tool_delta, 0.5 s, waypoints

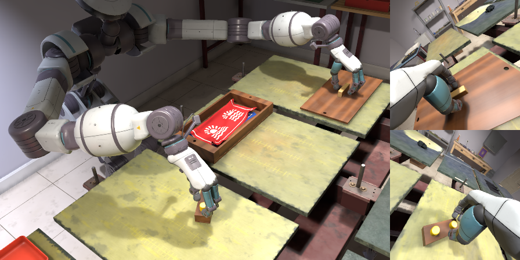R -35 804 762, 0 100 0, 59 0 -81, 35, tips 21 30 153, 30 85 154, 6 86 154. L 541 821 1358, 0 100 0, -78 0 63, 38, tips 21 -29 153, 30 -87 155, 6 -87 155. Base. Camera 863, -4 59 81, 100 7 0

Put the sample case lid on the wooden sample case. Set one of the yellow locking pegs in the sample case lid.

R499501506500500500497t501503500i500498500m500497500 L500500506500500500495t500495500i500504500m500504500 B500500500
